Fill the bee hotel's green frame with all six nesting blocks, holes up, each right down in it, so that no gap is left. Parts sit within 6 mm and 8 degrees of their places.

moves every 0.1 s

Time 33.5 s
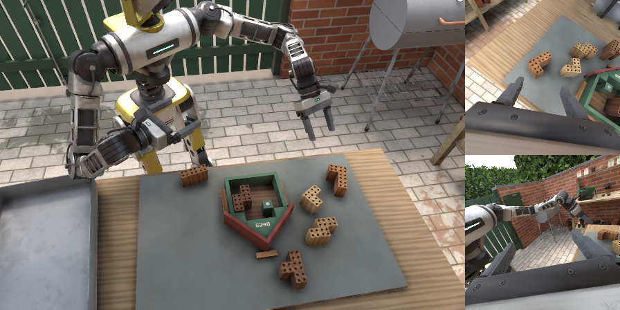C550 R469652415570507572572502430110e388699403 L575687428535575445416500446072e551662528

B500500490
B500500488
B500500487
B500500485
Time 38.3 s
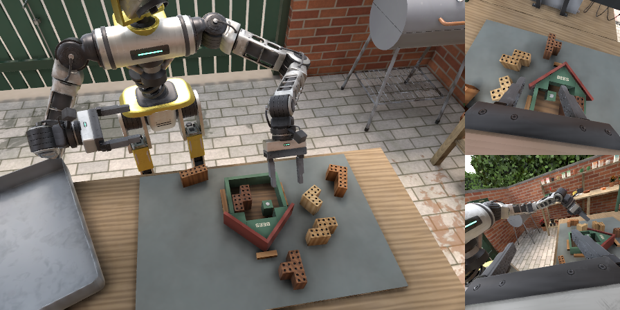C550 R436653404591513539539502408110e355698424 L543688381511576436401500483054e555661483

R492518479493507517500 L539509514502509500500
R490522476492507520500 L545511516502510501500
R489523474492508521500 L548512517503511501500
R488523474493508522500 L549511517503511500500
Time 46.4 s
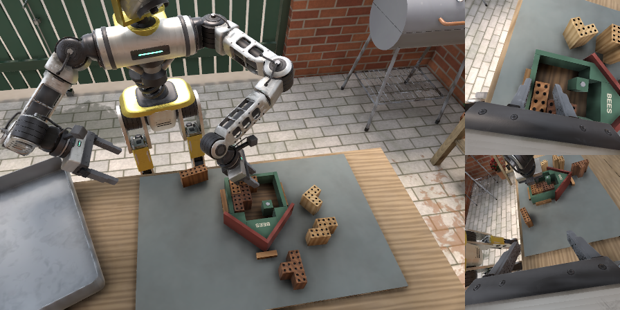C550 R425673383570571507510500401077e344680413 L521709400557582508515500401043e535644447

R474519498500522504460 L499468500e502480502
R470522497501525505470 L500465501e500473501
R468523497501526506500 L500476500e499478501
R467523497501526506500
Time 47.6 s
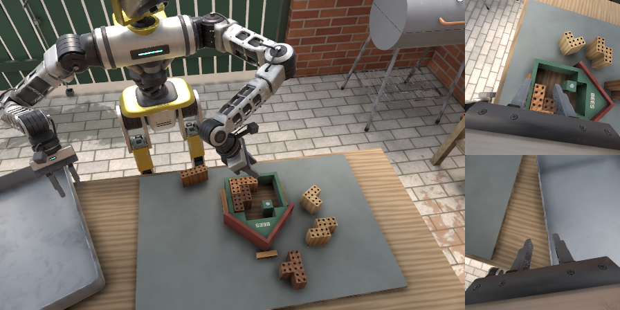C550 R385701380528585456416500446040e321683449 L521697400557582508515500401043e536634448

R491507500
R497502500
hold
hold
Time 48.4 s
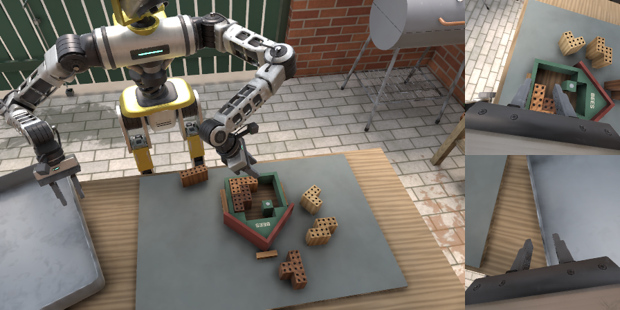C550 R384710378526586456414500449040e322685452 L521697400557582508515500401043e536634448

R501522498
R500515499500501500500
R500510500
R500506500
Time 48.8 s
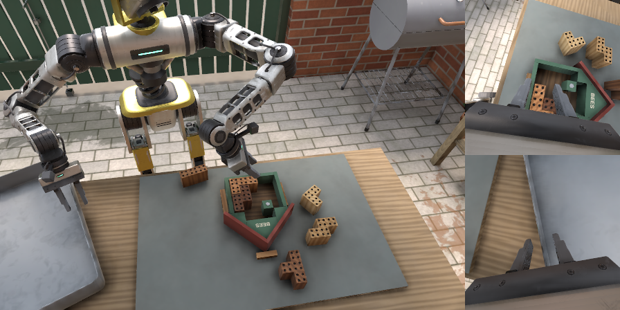C550 R384718378526586456414500450040e323688454 L521697400557582508515500401043e536634448

R500503500
hold
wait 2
R500500500500500500460
hold
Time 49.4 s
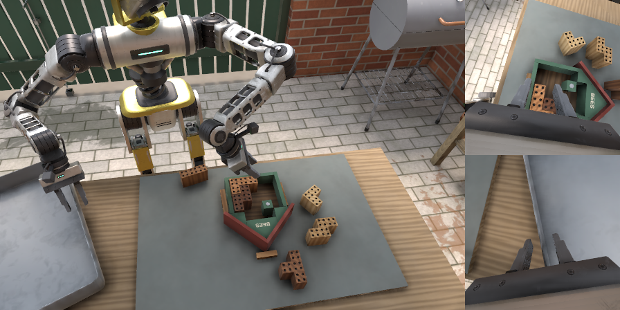C550 R384718377526586456414500450040e323688454 L521697400557582508515500401043e536634448

hold
hold
hold
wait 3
R502499499
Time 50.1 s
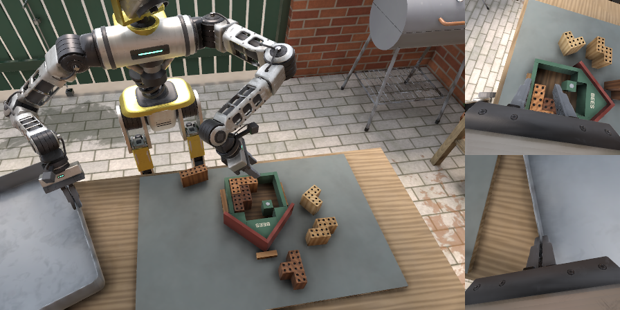C550 R384718377526586456414500450003e323688454 L521697400557582508515500401043e536634448

R504499496500501500500
R508499492500503500500
R513499488500505500500
R515500485500506500500
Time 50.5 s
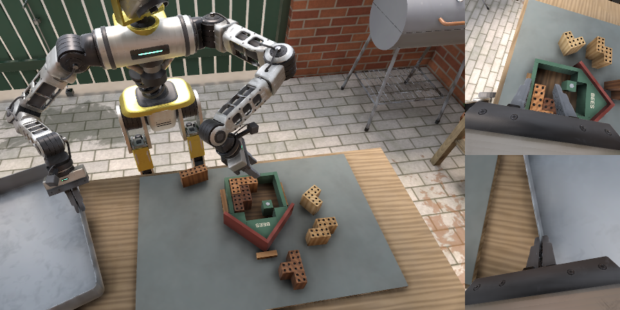C550 R389718374523586454411500455003e326690450 L521697400557582508515500401043e536634448

R516499484500506500500
R516499484500507500500
R517500484499507500500
R517499484500506500500
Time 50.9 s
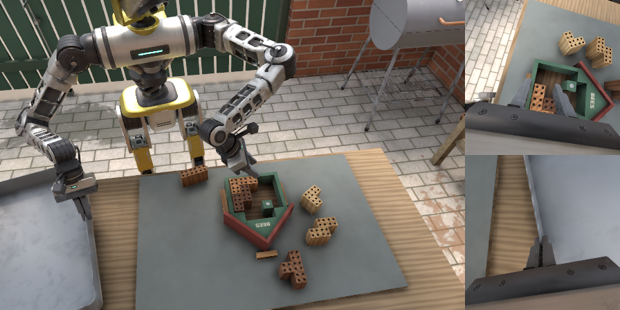C550 R396718367518586452407500464003e335695441 L521697400557582508515500401043e535634448

R516499485500506500500
R516500485500506500500
R517499485500506500500
R517499484500507500500
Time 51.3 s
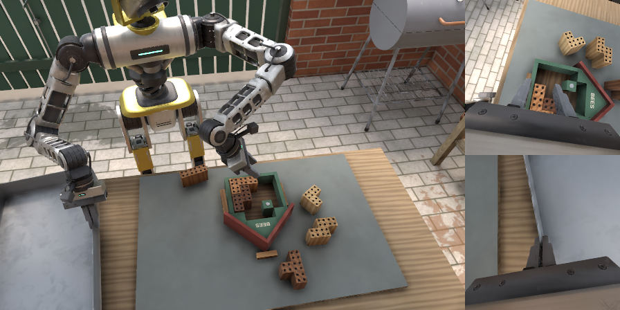C550 R403718360513586451404500474003e345698433 L521697400557582508515500401043e536634448

R517499484500507500500e517499480
R516499486500506500500e511493479
R513499488500504500500e507491482
R510499491500503500500e504492486
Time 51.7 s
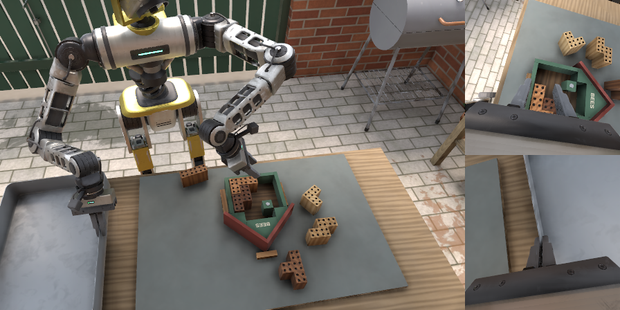C550 R409718354509586449402500482003e351696425 L521697400557582508515500401043e536634448

R506499494500502500500e502493489
R503499497e500495493
hold
R500500500500500500500
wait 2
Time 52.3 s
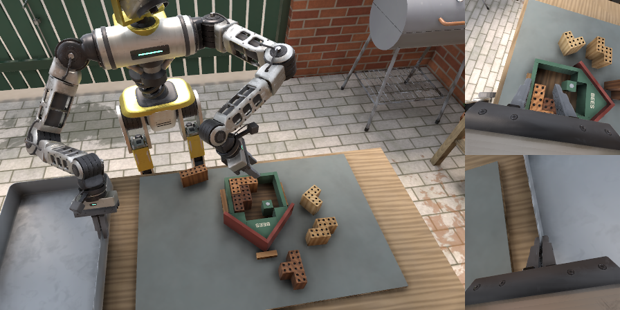C550 R410718353508586449401500484003e351694422 L521697400557582508515500401043e536634448

R500499500500500500540
R500499500500500500540
R500500501500500500528
hold
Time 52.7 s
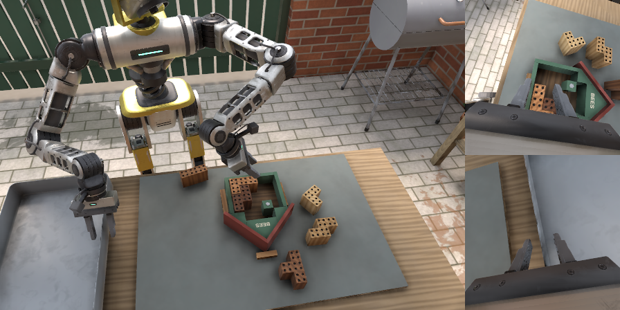C550 R410718353508586449401500484045e351694422 L521697400557582508515500401043e536634448

hold
R500500500
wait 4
R500494500e497493494 L505500498501507500540
R500486500e493487490 L511500495500514501500
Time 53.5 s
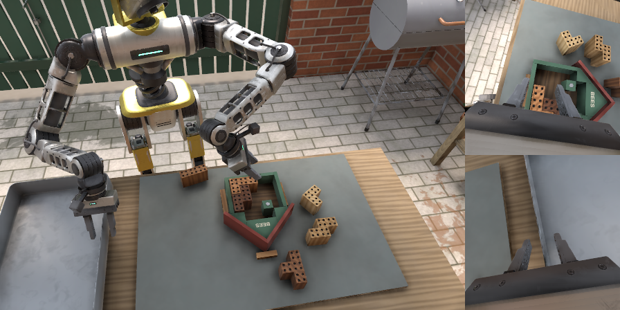C550 R410716353508586449401500484045e351693421 L522697399557582505509500400067e536634448

R499474501499498500500e492485490 L515500493500521501500
R498465503498496499500 L517501492500525501500
R494458506496494499500 L518501492500526500500
R490456509495493499500 L518501492500526500500
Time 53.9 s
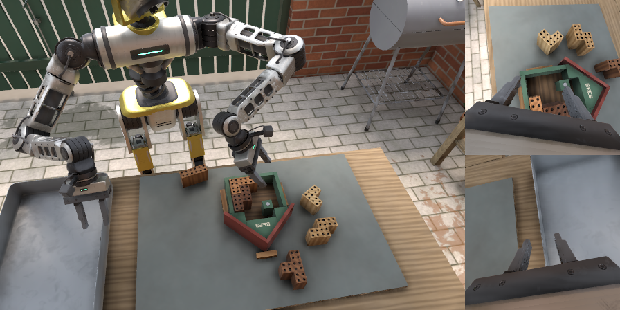C550 R409703355512584447402500479045e347687418 L528698397555583488478500403083e543632456

R485458514495493499500 L517500492500526501500
R481462519495493499500 L516500492500526501500
R477468523495492499500 L516500492500526501500
R475473524496493499500e465484522 L516501492500527501500
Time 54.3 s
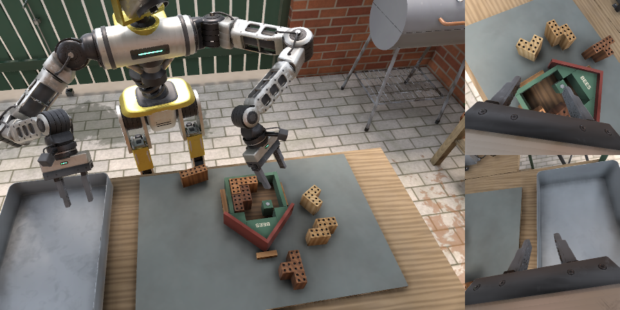C550 R401687362519579442405500468045e335680422 L536698393545583468442500418083e551632468

R478481521497494499500e471486523 L516501493500527500500
R485488515498496499500 L516500493500526500500
R492495507499498499500 L515500493501526500500
L515501493501527500500
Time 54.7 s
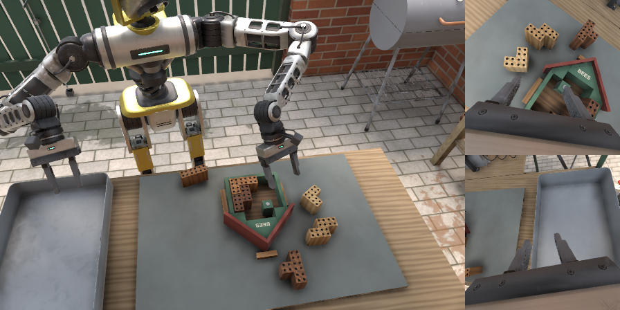C550 R394681369525577441408500462045e325676429 L543698390527584453413500451083e556634479

L515502494501527501500
L515501495501527501500e504500514
L515500495501527500500
L515500495500526499500
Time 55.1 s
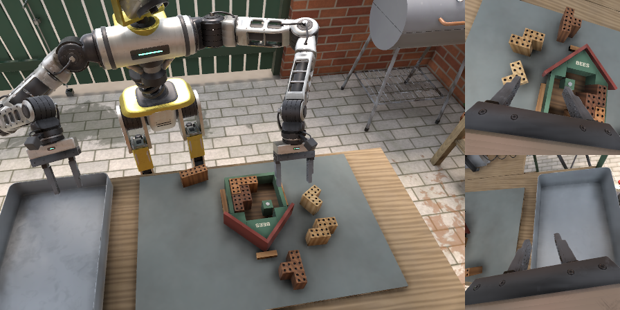C550 R394681369524577441407500462045e325676429 L550698388506585447401500488083e558634486

R500500500 L515502496500526500500
L515501496501527500500
L515500496501528499500
L514501496500528499500
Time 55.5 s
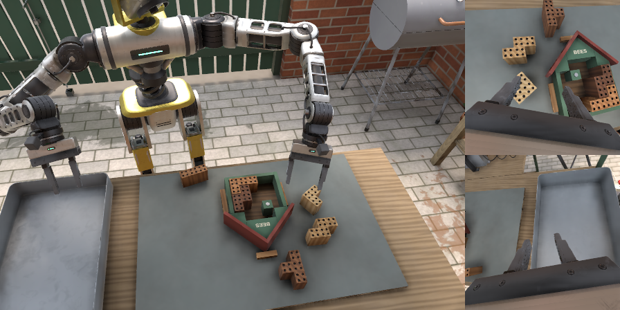C550 R394681369524577441407500462045e325676429 L556699386486585449404500527083e558638485

L514501497500527500500
L514501497500527500500
L515501497500527499500
L515501497500526499500
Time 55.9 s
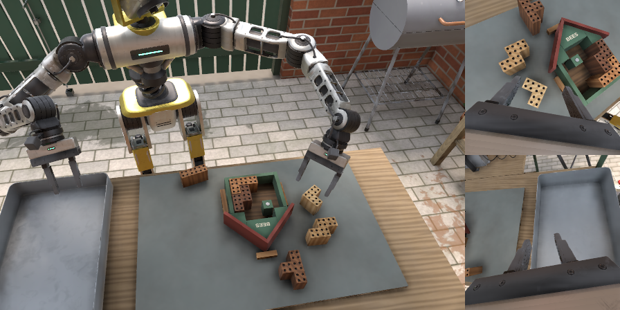C550 R394681369524577441407500462045e325676429 L563699385468585459421500561083e555642476

L512500498500521499500
L509500499500514499500
L505500500500507499500
L502500500
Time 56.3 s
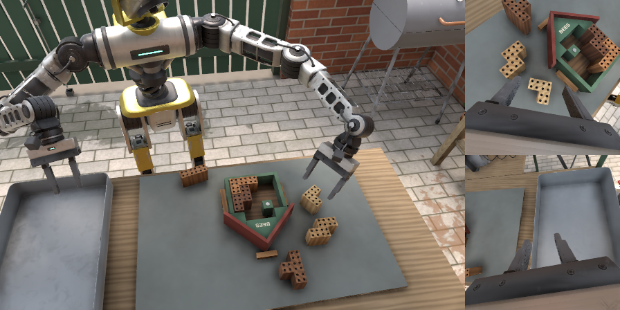C550 R394681369524577441407500462045e325676429 L565699385461585465434500575083e550645465

hold
hold
hold
L498510498
L496521496
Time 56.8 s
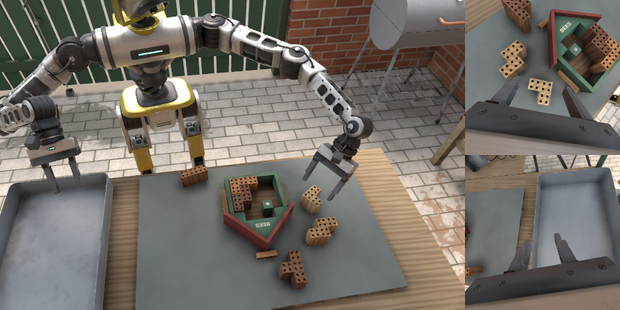C550 R394681369524577441407500462045e325676429 L565702384462586465433500575083e550645465

L495526495
L497523496
L499518499
L499513500
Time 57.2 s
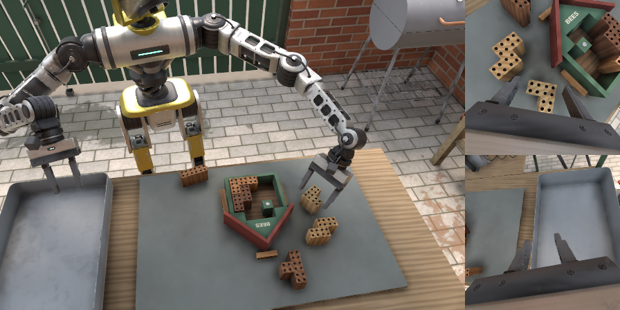C550 R394681369524577441407500462045e325676429 L564711383462586465433500574083e548650462

L500508500
L500506500
hold
hold
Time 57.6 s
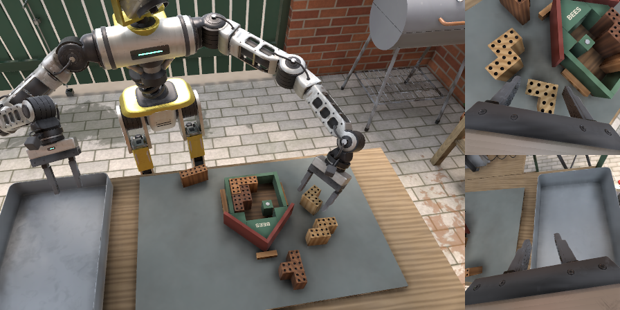C550 R394681369524577441407500462045e325676429 L564713383462586465433500575083e547652462

hold
L500500500500500500460
L500500500500500500460
L500500500500500500460
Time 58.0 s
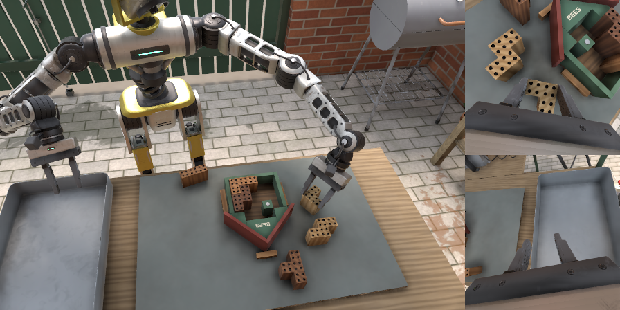C550 R394681369524577441407500462045e325676429 L564713383462586465433500575058e547652462

L500500500500500500490
L500496500500500500490
L500489500500498500490
L501482499500491500500
L502479498501482500500
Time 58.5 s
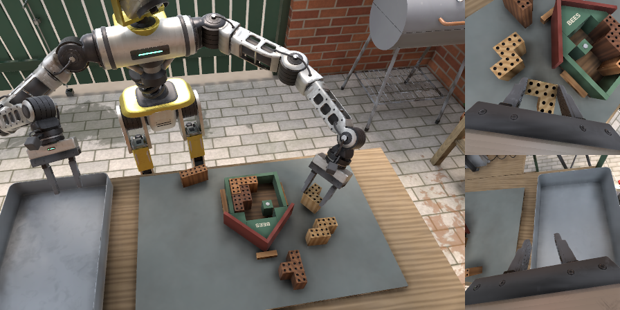C550 R394681369524577441407500462045e325676429 L564710383463586464431500573058e550649465

L501477498500475500500e518478527
L498477498500473500500
L496477498500473501500
L494478498500473501500
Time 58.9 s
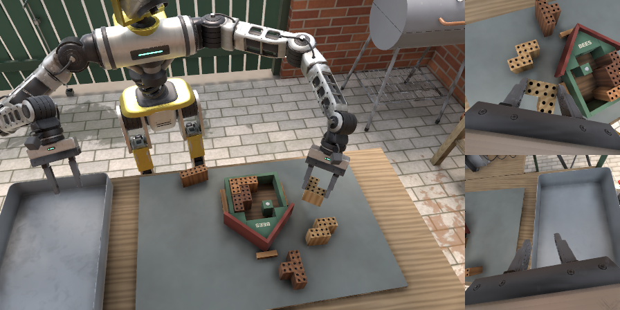C550 R394681369524577441407500462045e325676429 L564700382480586453408500540058e555640476

L492480498500472501500
L490482498500472500500
L487484498500473500500
L485486498500472501500
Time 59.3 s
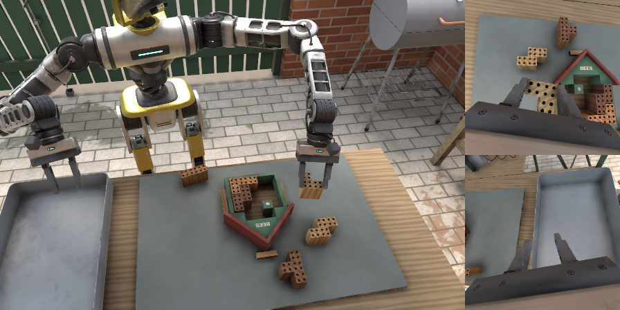C550 R394681369524577441407500462045e325676429 L560693381498586448400501505058e556632480

L484488499500472501500
L483491499500472500500
L482494499500472500500
L481496499500472501500
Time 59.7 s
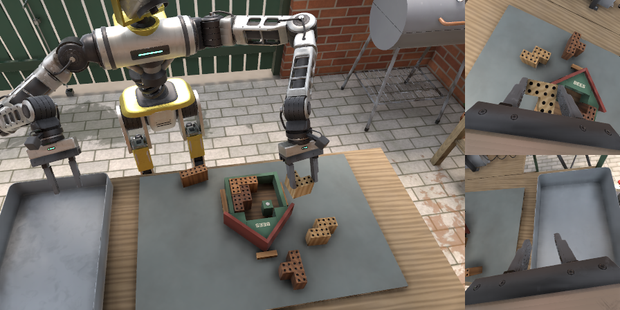C550 R394681369524577441407500462045e325676429 L552688380521586452408500461058e553626476

L480497500500472501500e485486475
L480499501500472500500
L480499500500472500500
L479500501500472501500
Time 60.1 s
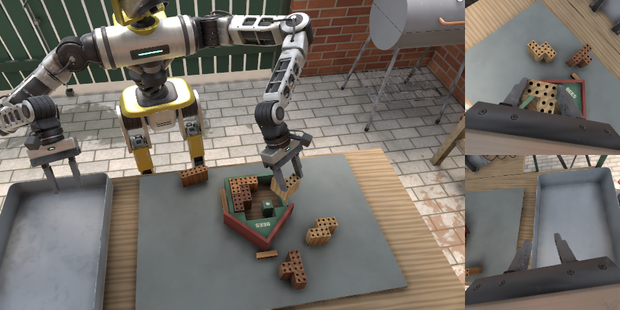C550 R394681369524577441407500462045e325676429 L544687380538586464431500428058e547621465

L479500501500472501500
L479501501500472500500
L478502501500473500500
L478502502500473500500
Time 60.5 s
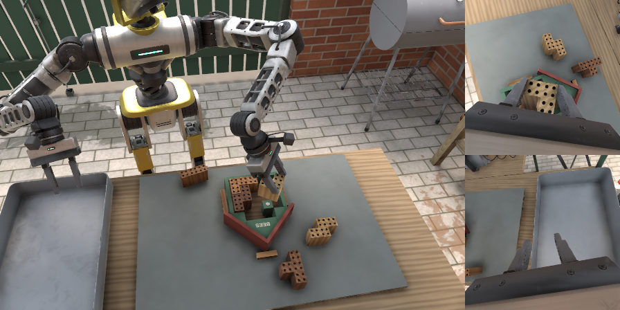C550 R394681369524577441407500462045e325676429 L535688381548586482466500406058e537620453

L478503502500473500500
L478505502500473500500e472504476
L481508502500475500500
L487513501500480500500
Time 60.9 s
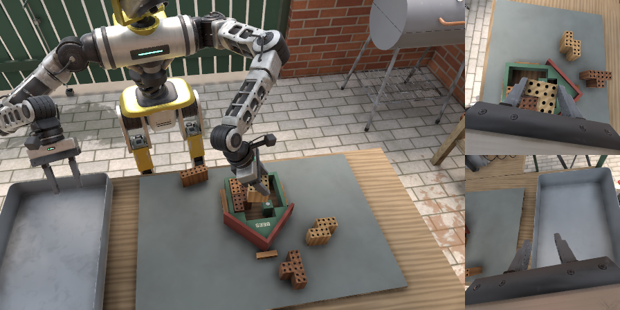C550 R394681369524577441407500462045e325676429 L526690381552586502504500400058e526623443

L492514501500488500500
L497511501500495500500
L500506500
hold
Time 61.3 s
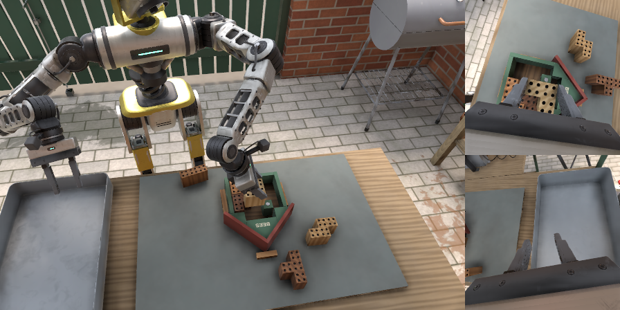C550 R394681369524577441407500462045e325676429 L524694382551586508516500401058e523626440

hold
hold
L499502500
L499504500
L499507500
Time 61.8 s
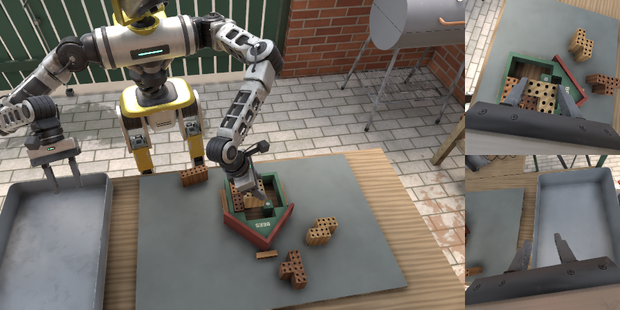C550 R394681369524577441407500462045e325676429 L524695381551586508515500401058e523627440

L500509500
L500514500
L500518500
L500521500
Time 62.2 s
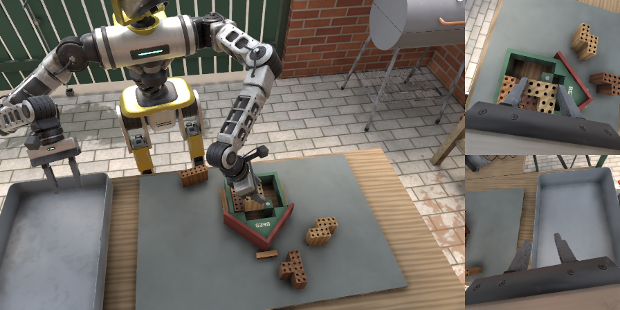C550 R394681369524577441407500462045e325676429 L523701381551586508515500401058e523630439

L500522500
L500520500
L500516500
L500510500
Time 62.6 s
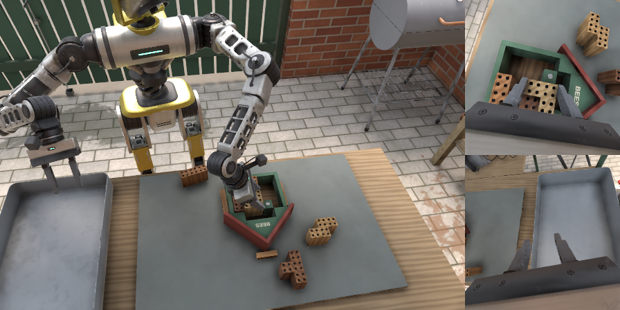C550 R394681369524577441407500462045e325676429 L524710381551586508515500401058e522635438

L500506501
L500502500
hold
hold
L500501500500500500515
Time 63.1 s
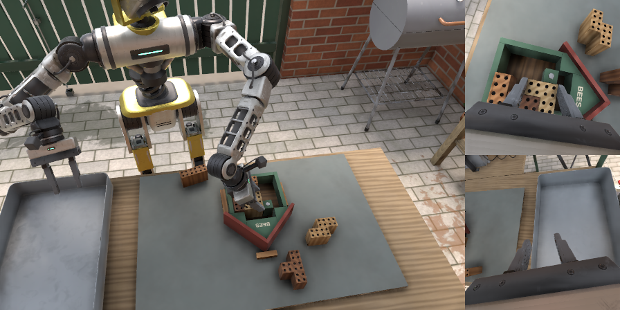C550 R394681369524577441407500462045e325676429 L524711382551586508515500401058e522636438

hold
hold
hold
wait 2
L500493500
